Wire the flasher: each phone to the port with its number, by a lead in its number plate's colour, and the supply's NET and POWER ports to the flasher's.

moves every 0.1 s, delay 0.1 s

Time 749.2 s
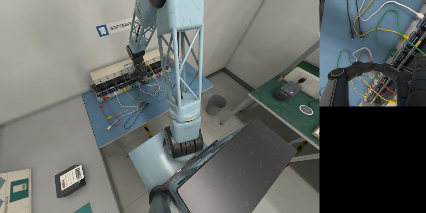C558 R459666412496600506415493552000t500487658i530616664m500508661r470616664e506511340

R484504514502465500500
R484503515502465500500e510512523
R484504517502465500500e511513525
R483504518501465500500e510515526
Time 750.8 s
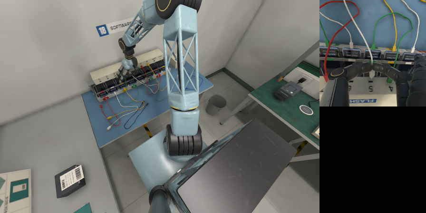C558 R438670436488599502418491444000t500487658i530614666m500508661r470614666e512531370

R503501504483503522500e540521523
R502500503482503524500e544527526
R501500502483503524500i500501500r500501499
R502502502483503525500i500501499r500502499
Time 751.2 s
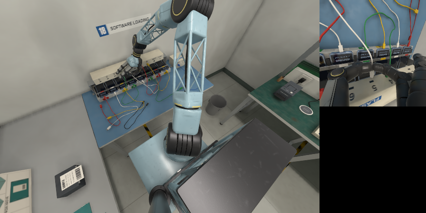C558 R437670436460589481424456453000t500487658i530613666m500508661r470612667e526538378

R502502503484503525500i500502499r500503498
R502501502485503524500i500503498
R500500501490502516500i500502498r500502499
Ri500504497
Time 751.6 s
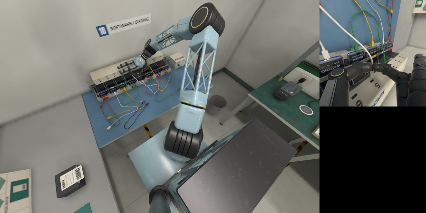C558 R437670437433567467441426468000t500487658i530616664m500508661r470615665e548557389

R499499499r500501499
R500500499499501501500i500499500r500503498
Ri500499500r500502498
R500500500r500504497
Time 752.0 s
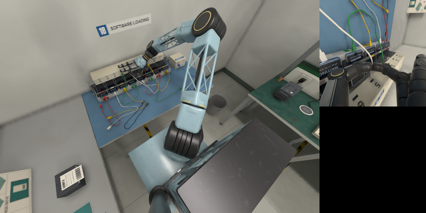C558 R437670437431564466443423471000t500487658i530616664m500508661r470615666e552561391

Ri500503497r500503498
R500499500503499496500
R499499499509499487500r500501499e476470487
R497498498515500481500
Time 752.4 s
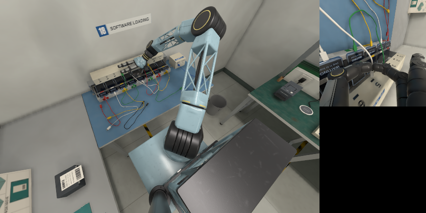C558 R437670437433567467441426468000t500487658i530612667m500508661r470617663e551560390

R496498497517500478500
R498498498517500477500i500506495r500499501
R498498498517501477500i500507495e447458468
R498498497518502478500i500507494r500499500e452466469
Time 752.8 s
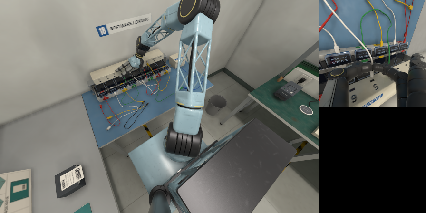C558 R437670437457589485423456454000t500487658i530612668m500508661r470617663e533541380

R498499498517502478500r500502498e452472471
R497498499515501481500i500505496e455478475
R497498499509501489500t500504498
R500499500504501496500m500493496
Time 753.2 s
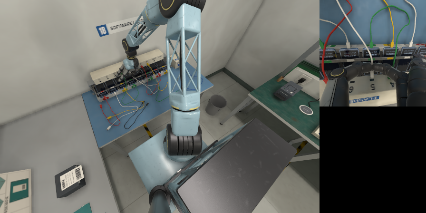C558 R437670437483598507414488450000t500487658i530615665m500508661r470614666e515530370

Ri500503498m500492496r500504497
Rt500505497i500499500m500492495r500502498
R500500499500500499500t500506497i500497502m500491495r500500499
Ri500495504m500490494r500497502
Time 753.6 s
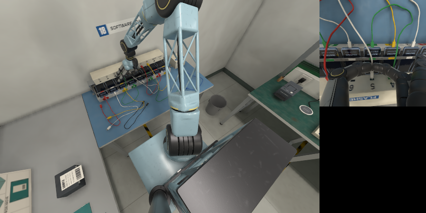C558 R437670437484598508414490450000t500487658i530617664m500508661r470616665e512529368

Rt500507496i500492505r500492505
R500499499i500492505m500489493r500492505
R505492494i500494504m500488493r500492505
R512483487i500492505r500492505
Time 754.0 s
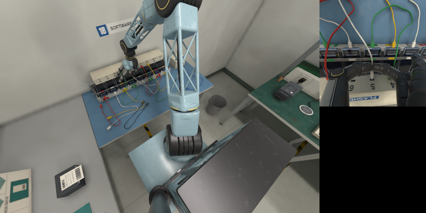C558 R437670436485598508414491450000t500487658i530608669m500508661r470608669e511529367

R522477478i500492505r500492505
R530478470t500508495i500494503m500487492r500492504
R537487467499505500500i500497501
R542496467497512501500t500509494i500498501m500485490r500496502
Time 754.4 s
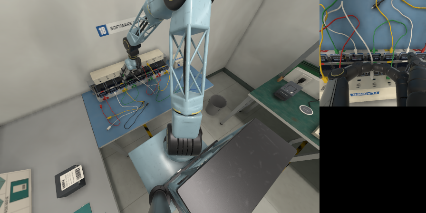C558 R447661426485598509413491451000t500487658i530601674m500507661r470599675e517520357

R543503468495520502500t500510494i500496501m500484490r500497501
R544506468494525503500m500483489r500498501
R544508470494529504500t500511493i500498501m500482488r500500499
R544510475494531505500t500512493i500502499r500503499
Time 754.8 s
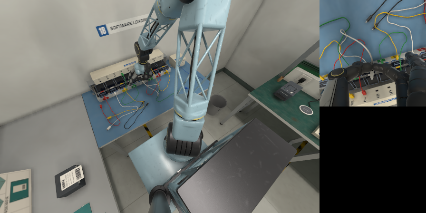C558 R465663413483598508403485480000t500487658i530596675m500507661r470595676e523512344

R544513481494531505500m500481487r500504498
R543514485495531506500t500512492i500502499m500480487
R543516490496531506500t500513492m500479486
R544517493496531506500i500501500r500499500
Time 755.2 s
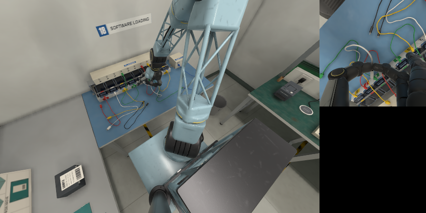C558 R483668405479597510406477526000t500488658i530599674m500507661r470599674e529509336

R545519494497532507500t500511494m500483489r500501500
R547520494499531507500t500509495i500502499m500486492r500503499
R548519493500528506500t500506496i500505497m500490494r500506497
R546519493500526505500t500504497i500508495m500493496r500508496e534507501
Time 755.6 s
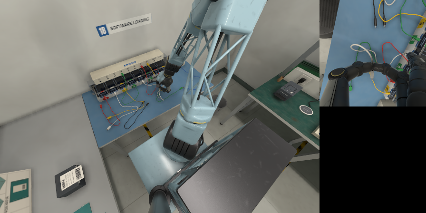C558 R502676403475595517430470565000t500488659i530600674m500507661r470601673e540510336

R540517494500521504500i500510494r500510494e533508501
R533514495501514503500i500509494r500509494e531509501
R521509497501508501500t500505497i500507496
R509504499i500503498m500492495
